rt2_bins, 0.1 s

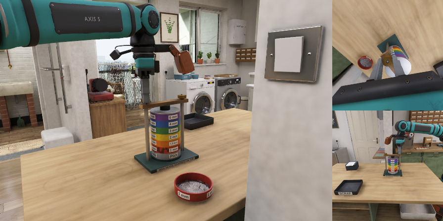R 818 9 225, 0 0 -100, 67 74 0, 27. Base. Camera 324 -435 342, 78 58 -23, 59 -81 -2

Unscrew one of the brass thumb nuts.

0 128 128 127 127 128 170 218 128 128 128
